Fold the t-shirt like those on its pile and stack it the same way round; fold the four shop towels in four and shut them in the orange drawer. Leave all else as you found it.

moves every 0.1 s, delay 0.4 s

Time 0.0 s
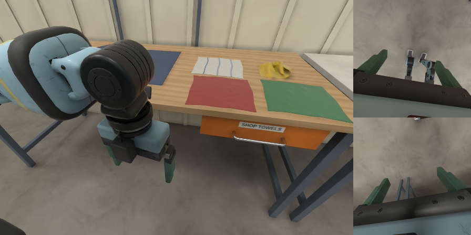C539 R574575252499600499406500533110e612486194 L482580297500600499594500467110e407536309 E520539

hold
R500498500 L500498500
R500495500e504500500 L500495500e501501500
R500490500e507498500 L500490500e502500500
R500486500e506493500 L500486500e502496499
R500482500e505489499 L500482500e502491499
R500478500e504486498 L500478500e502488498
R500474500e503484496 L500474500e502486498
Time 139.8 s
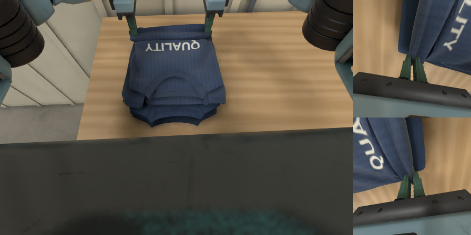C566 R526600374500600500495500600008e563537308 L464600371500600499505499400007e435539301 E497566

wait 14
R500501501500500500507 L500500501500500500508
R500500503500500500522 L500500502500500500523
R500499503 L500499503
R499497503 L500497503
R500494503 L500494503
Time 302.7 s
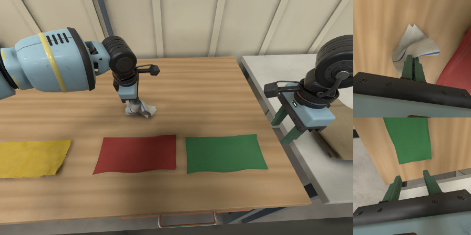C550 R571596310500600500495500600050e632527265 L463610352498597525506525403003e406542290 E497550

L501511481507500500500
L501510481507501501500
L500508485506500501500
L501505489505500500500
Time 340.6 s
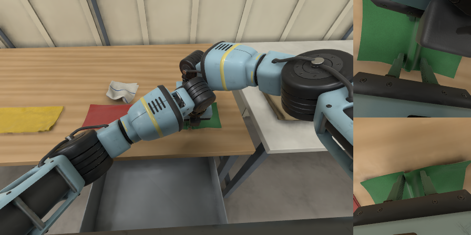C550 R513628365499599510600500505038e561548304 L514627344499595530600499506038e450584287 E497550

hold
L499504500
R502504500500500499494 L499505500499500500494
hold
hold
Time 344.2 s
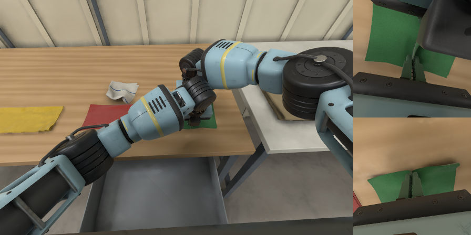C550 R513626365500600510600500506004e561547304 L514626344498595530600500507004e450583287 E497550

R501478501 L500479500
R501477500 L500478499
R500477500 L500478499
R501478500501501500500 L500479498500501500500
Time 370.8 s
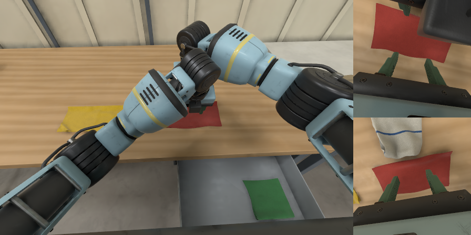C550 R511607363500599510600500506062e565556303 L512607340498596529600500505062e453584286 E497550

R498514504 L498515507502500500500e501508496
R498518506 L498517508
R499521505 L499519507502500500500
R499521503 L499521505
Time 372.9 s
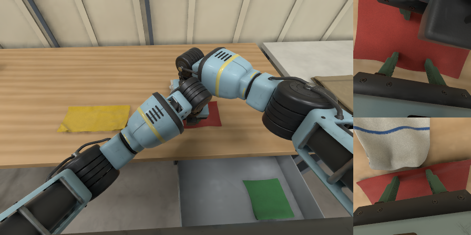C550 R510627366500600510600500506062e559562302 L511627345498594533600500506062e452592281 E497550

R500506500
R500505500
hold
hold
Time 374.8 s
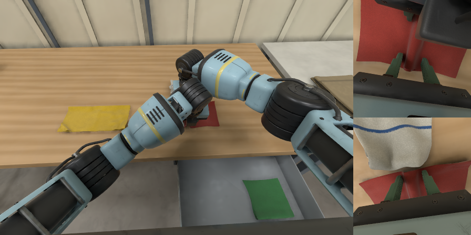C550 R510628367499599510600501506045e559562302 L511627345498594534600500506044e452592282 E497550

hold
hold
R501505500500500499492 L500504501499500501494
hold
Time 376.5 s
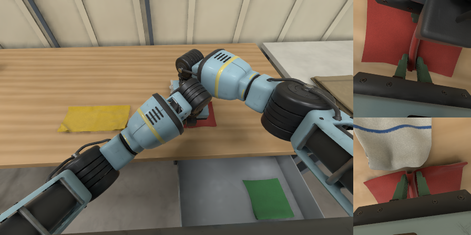C550 R510628367499599510600501505021e559562302 L511627345499594534600499505021e452592281 E497550

hold
R502504500500500500494 L500504500499500500494
L500505500
R501505501
hold
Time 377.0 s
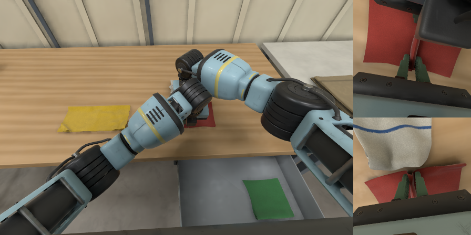C550 R510628367499599510600500505016e559562302 L511627345498594534600500505016e452592282 E497550

R501505500500500499497 L499505500499500500496
R501505500500500499497
hold
R502505501499500500500
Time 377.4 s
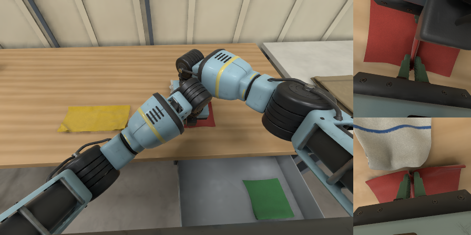C550 R510628367499599510600501506010e559562302 L511627345498594534600500505011e452592281 E497550

hold
hold
hold
hold
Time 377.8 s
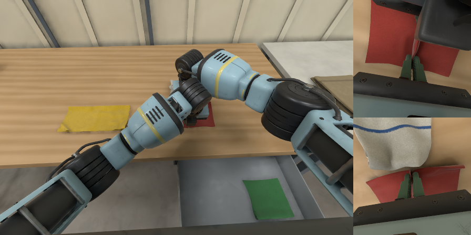C550 R510628366500599510600500506007e559562302 L511627345499594534600499505006e452592281 E497550

hold
hold
hold
hold
hold
hold
hold
hold
hold
hold
hold
hold
hold
hold
hold
hold
hold
hold
hold
hold
hold
hold
L499506500
hold
L499505500
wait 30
R501504500 L499504500
L499503500
R501502501 L499502500
R501501501 L499501500
R501497500500499500500 L499499500500499501500
R501491500 L500495500500498501500
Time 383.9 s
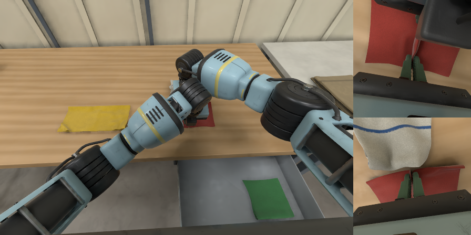C550 R510628366499600510600500506007e559562302 L511627345499594534600499505006e452592281 E497550

R500485500501499500495 L501488499
R499480499 L500482499
R500478499 L500479499
R500478499 L500478498
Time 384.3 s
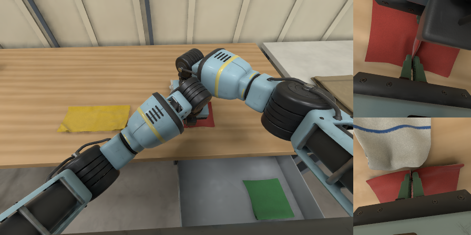C550 R510627366499600509600500506005e559562302 L511626345498594533600500506005e452592281 E497550

R500478498 L501478498499499500500
R500478498 L501478498
R501479498 L500478497500501500500
R501479497500501500500 L499478497
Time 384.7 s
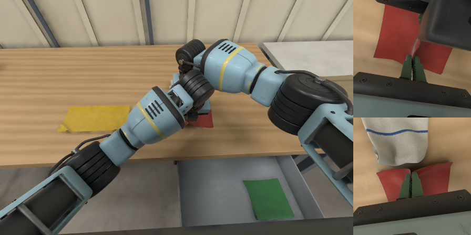C550 R510619366499599511600500507003e562558303 L511619344497594533600500507005e453589283 E497550

R501479495500503500500 L499479496500503500500e494488508
R502479495500505500500 L499479495500505500500e489484511
R503480494499508500500 L497479494500507500500e486484511
R504481493500510500500 L496481493499510500500e484485509
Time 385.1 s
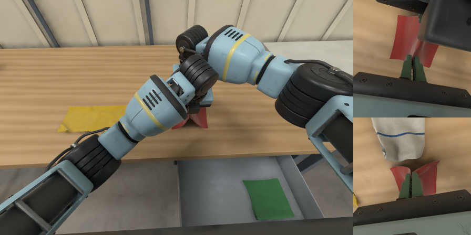C550 R510609365499599511600500507003e564553304 L511609343497594533600500507005e454586285 E497550

R504487493500512500500 L496486494499512500500e482487508
R505493494500513500500 L496492495500513500500e480489507
R505497494500514500500 L495497496500514500500e479490505
R505497495500515500500 L494497497500514500500e479489504
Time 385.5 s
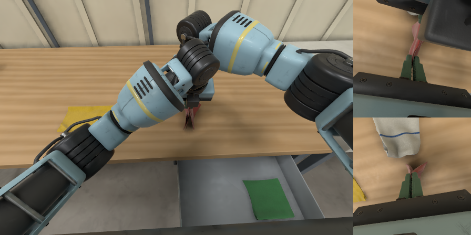C550 R511599363500599510600500499003e567549304 L510600341500594534600500500005e450580288 E497550

R505498495500514500500 L494498498499514500500e482493503
R505499495500514500500 L495499498499514500500
R504498495500514500500 L495499499499514500500
R504498495500514500500 L494498500500514500500
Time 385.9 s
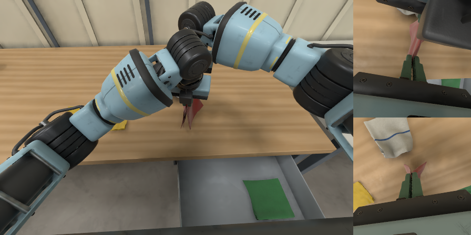C550 R513595360502599510598500480003e570547304 L509595339506594533598501480005e441574291 E497550

R504500495500514500500 L494499500500514500500
R504500495500514500500 L495499500499514500500
R504500495500514500500 L495499500499514500500
R504500495500514500500 L495499501500514500500
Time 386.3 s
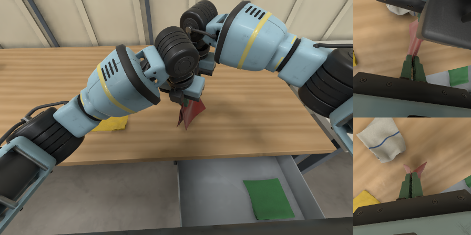C550 R515594358504599509591500460003e572547304 L506595338512595530592501460005e435572292 E497550

R503500495500515500500 L495500502500514500500
R503499495500515500500 L495500502500514500500
R503499494500514499500 L495500502500514500500
R503500494500514499500 L495500502500514500500
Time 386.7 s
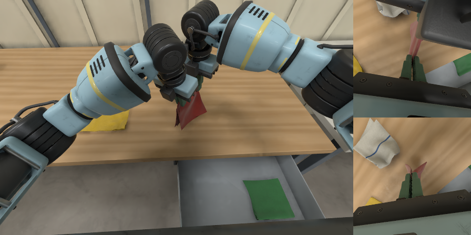C550 R517594355506599508581500441003e574547303 L504594338518595526581501441005e430572292 E497550

R503500494500514500500 L496499502499514500500
R502500494500514500500 L496499503499514500500
R502500494500514500500 L496500503500514500500
R502500494500514500500 L496500503500514500500
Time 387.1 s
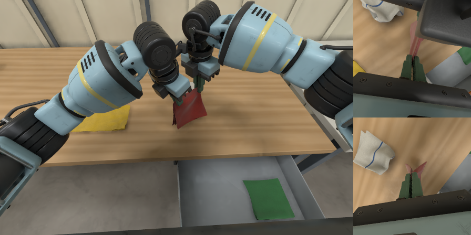C550 R518593353508599507566500425003e575547303 L502594339524595522566501425005e427572292 E497550

R502500494500514500500 L496500503500514501500
R501500494500514500500 L496500504500514501500
R501500494500514500500 L497500504500514500500
R501500494500514500500 L498500504500514500500
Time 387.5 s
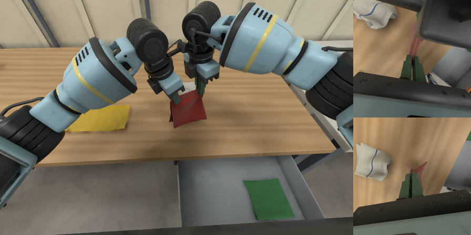C550 R519593350509599505548500412003e576548303 L500594340528595516548500412005e425571292 E497550

R501500494500514500500e502495500 L498500504500514501500
R501500495500514500500e503490500 L498500504500513501500
R500500496500512500500e501493500 L498500503500511500500
R500501496500508500500 L498500502500508500500
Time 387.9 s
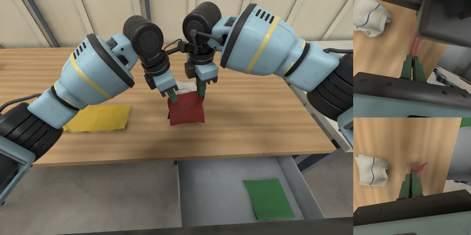C550 R520593347510600503529500404003e577549303 L499594341530595509528500404005e425569292 E497550

R500500498500504500500
hold
hold
hold
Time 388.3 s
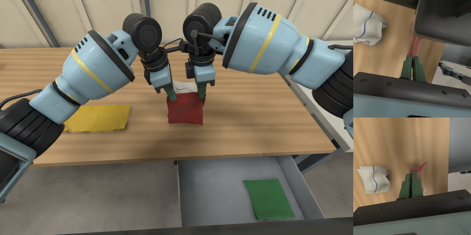C550 R520593345510600501509500400003e578547303 L498594343531595503509500400005e427567293 E497550

hold
hold
hold
hold
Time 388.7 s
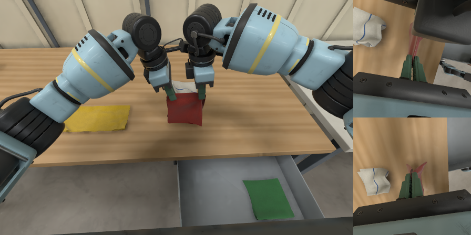C550 R520594345510600500505500400003e579547303 L498594344531595502505501400005e427567293 E497550

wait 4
B495496500
B486490500
B476483500
B467477500
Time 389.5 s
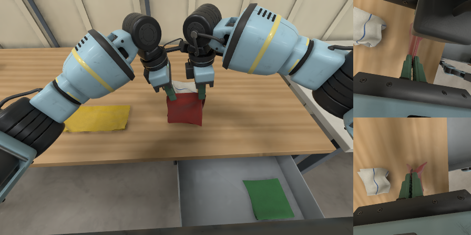C550 R520594345510600500505500400003e579547303 L498594344531595502505501400005e427567293 E497550

B460473500
B455469500
B452467499
B452467499
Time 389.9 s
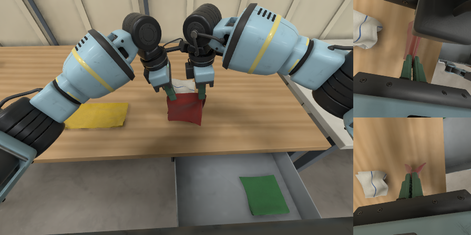C551 R520594344510600500505499400003e579547302 L498594343532595502505500400005e427566292 E497550

B454468500
B458471500
B464475500
B471480500
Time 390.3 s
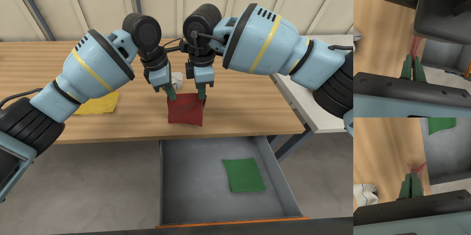C550 R520594345510600500505500400003e579547303 L498594344531595502505501400005e427567293 E497550

B480487500
B490494500
L497502502499500500500
hold
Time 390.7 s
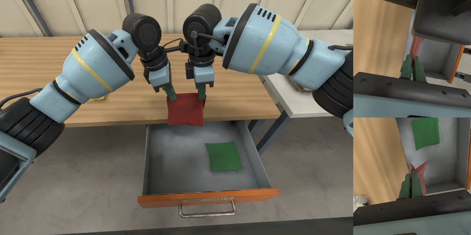C550 R519594345510600500505500400003e578547303 L498594344531595503505501400005e426567294 E497550

hold
hold
hold
hold
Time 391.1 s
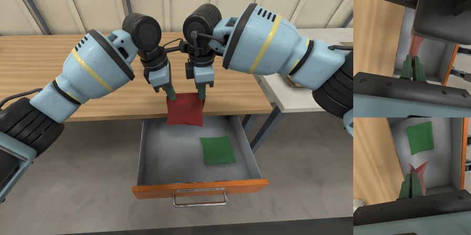C550 R520594345510600501505500400003e579547303 L498594344531595502505501400005e427567294 E497550

hold
R500500500 L500500500500500500500
hold
R500501501 L500501500
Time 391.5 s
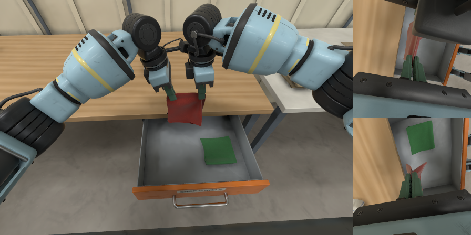C550 R520594345510600500505500400003e579547303 L498594344531595502505500400005e427567293 E497550

R500505503502500500500 L499505503501500500500
R500510505503500500500 L499510505503500501500
R500516508504500500500 L499515508504499501500
R500519509506500500500 L499518509505499501500
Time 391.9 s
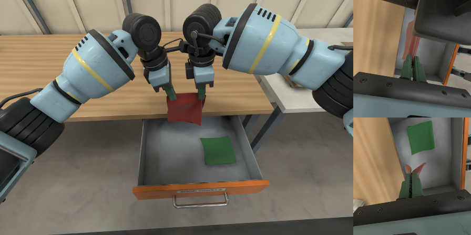C550 R520594345510600500505500400003e579547303 L498594344532595502505500400005e427567293 E497550

R499521509506500501500 L499521509506500501500
R499521509506500501500 L499521508507500501500
R500521508507500501500 L499521508506500501500
R500521507507500500500 L498521507506500501500
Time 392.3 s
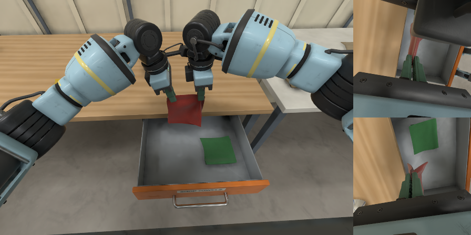C550 R519598347509599504505504400003e579549303 L498598346531595505505504400005e427568293 E497550

R500521507506500500500 L499521507506499501500
R499521506506500501500 L499521506506499501500
R500521505506499501500 L499521505506500501500
R500522504506499501500 L499522504506500501500
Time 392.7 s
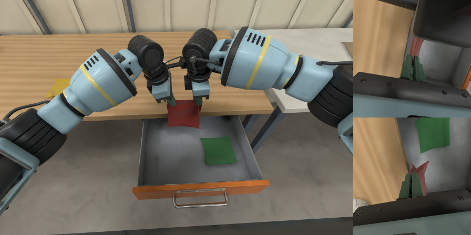C550 R519607350508599514505513401003e580553302 L498607349530594514505513401005e426573291 E497550

R500521503506500501500 L499522503506500501500
R500521502506500500500 L499521502506500501500
R500521502506500500500 L499521501506499501500
R500521500505500501500 L499521500505499501500
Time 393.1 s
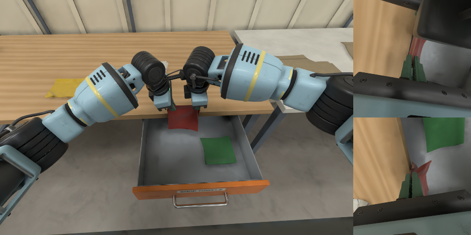C550 R519616353507597523505522403003e581558301 L497616352529593523505522403005e425578289 E497550

R501521497504500501500 L500520498504500501500
R501519493504500501500 L500518493503500501500
R501514487503500501500 L500514487503499501500
R502510482e509502497 L500511482
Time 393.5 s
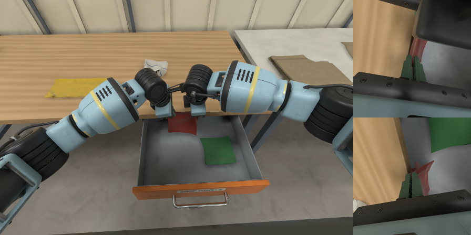C550 R518626354506595531505531405003e582563300 L497626353527591531505531405005e424583286 E497550

R502509481502499500500 L500510481502500501500
R501510482 L500510482
R501512482502500500500 L501511482502500500500e491507493
R501512482 L500512482502500500500
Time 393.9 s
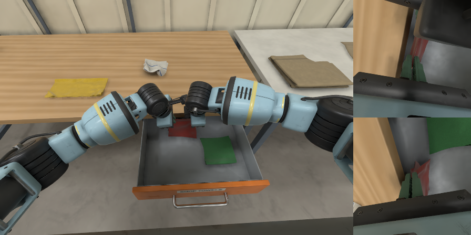C550 R518634351504593536505536407003e584568298 L497634350526590536505536407005e422588283 E497550

R501512481502500500500e507516492 L500512482502500500500
R501511482502500500500e507520490 L501512482502500501500
R502512482502500500500e506519489 L501512482502500501500
R502512483503501500500e505521488 L501511483502500500500
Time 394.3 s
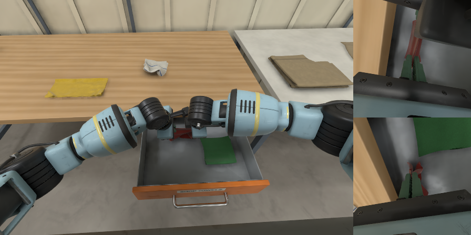C550 R519638343504592539505538408003e588570296 L498638341526589538505538408005e418592280 E497550

R501512482503500500500e505524486 L500512483502500500500
R501512481502500500500e504525484 L500513482502500500500
R501511482503500500500e504524484 L500511483503500501500
R501512483e503521484 L501511483502500501500
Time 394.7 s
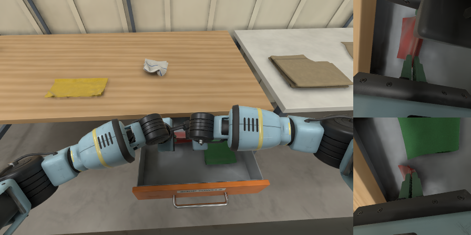C550 R520643335503591541505541409003e591578293 L498643333525588541505541409005e416596276 E497550

R501510487502500500500e502516487 L501509487502499500500
R501505492e501510491 L500506492
R500504495 L500504495
hold
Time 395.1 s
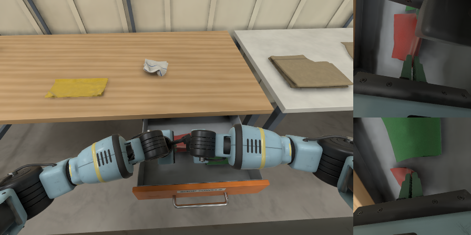C550 R520648327503589545505544411003e593588286 L499649326525586544505544411005e414600271 E497550

hold
L500500500
hold
R500500499 L500500499
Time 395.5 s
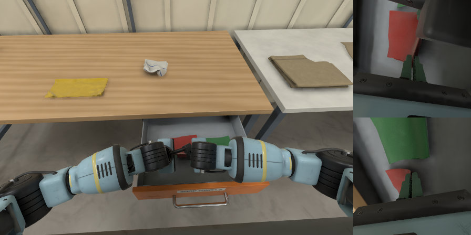C550 R520651323503589546505546411003e594593282 L499652322525585546506546411005e413602269 E497550

R500500497501500500500 L500500497501501500500
R501501494502500499500e501506495 L500501494502501501500
R501501491503500499500e502510491 L500501492502500501500
R500501490503500500500e502511490 L500501491502500500500
R500501492e502508492 L500501492502500500500
R500501494501500500500e502506494 L500501494502500500500
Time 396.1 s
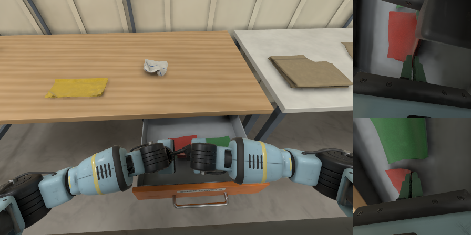C550 R520652322503588547505547412003e594593282 L499652320525585546505547412005e413602268 E497550

L500500497
hold
hold
hold
